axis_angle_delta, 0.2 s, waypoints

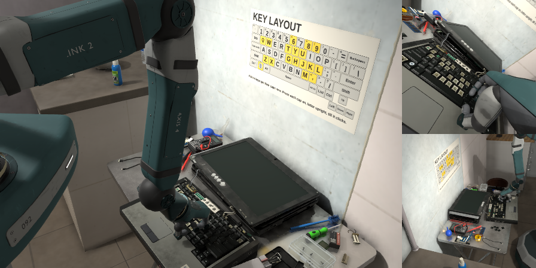R 332 290 35, -10 3 -99, 80 60 -6, 14, tips 17 27 106, 17 68 108, 6 43 74. Base. Camera 387 -313 695, -4 86 -51, 100 5 0

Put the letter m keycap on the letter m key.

position: -0.3 0.6 4.2; rotation: 0.62 0.61 0.50 0.2; gripper: 3.3; thumb: -0.3 -1.5 1.0; index: -0.2 1.6 1.0; middle: 0.0 0.0 0.0
base: 0.0 0.0 0.0
